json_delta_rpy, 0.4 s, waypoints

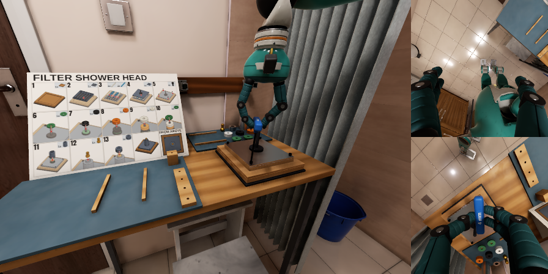R 277 -413 156, 1 2 -100, 91 42 2, 10, tips 0 -14 145, 12 14 146, -12 14 146. L 342 184 389, 0 0 -100, 0 -100 0, 126, tips 0 75 145, 12 -74 147, -12 -74 147. Base. Head -52 22. Camera 165 -72 251, 58 -73 -37, -78 -62 0

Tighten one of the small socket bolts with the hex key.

{"right": {"position": {"x": 0.5, "y": 0.5, "z": 5.5}, "rotation": {"roll": 0.2, "pitch": 0.1, "yaw": -0.8}, "grip": 0.00, "thumb": {"thumb_x": 0.0, "thumb_y": 18.3, "thumb_z": -8.2}, "index": {"index_x": 0.0, "index_y": -16.9, "index_z": -7.1}, "middle": {"middle_x": 0.0, "middle_y": -16.5, "middle_z": -6.5}}, "left": {"position": {"x": 0.4, "y": -0.7, "z": 0.1}, "rotation": {"roll": 0.0, "pitch": -0.2, "yaw": 0.0}}, "base": {"forward": 0.2, "left": -0.4, "turn_left": 0.0}}
